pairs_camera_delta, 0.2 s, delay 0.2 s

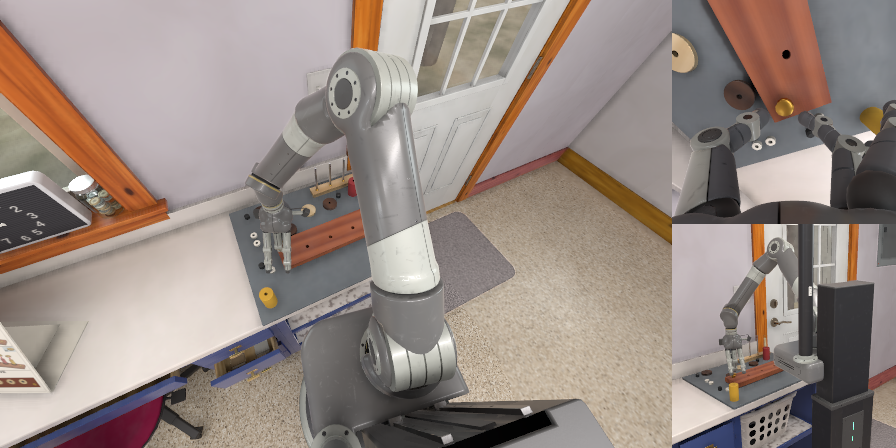R -182 46 913, 0 56 83, 0 83 -56, 39, tips 0 -32 175, 30 124 157, 0 30 178, -30 125 157. Base. Head -15 56. Camera 1662, 0 -57 -82

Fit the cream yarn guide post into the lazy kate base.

position x=+17 y=-35 z=-17 rotation rx=-0.7 ry=+8.6 rz=+11.5 grip=-28 thumb thumb_x=+0 thumb_y=+10 thumb_z=-1 index index_x=+0 index_y=-2 index_z=+2 middle middle_x=+0 middle_y=-15 middle_z=-3 ring ring_x=+0 ring_y=-2 ring_z=+2 | base forward=+0 left=+0 turn_left=+0.0 | head pan=+0.1 tilt=+0.0
